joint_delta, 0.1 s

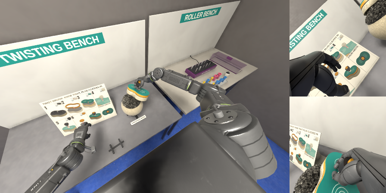R joints 35 54 -43 86 92 -45 14, 557 -243 270, -12 62 -78, 99 12 -6, 7, tips 14 36 102, 18 55 103, 3 57 103, -11 61 101, -23 65 92. L joints 16 51 -59 116 -21 -42 69, 469 148 192, 43 -7 -90, -84 32 -43, 41, tips 12 -12 104, 20 -66 106, 5 -67 105, -8 -34 55, -18 -33 50. Torso joints 927. Base. Head -31 52. Camera 118 -41 790, 52 -32 -79, -52 -85 0

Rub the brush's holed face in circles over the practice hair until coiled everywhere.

R524499472548456490580493t501524488i499499499m501490497r501497500l500500500 L501500500498501501500501i500500500m499500500r500500500l500500499 B500500500 E500500
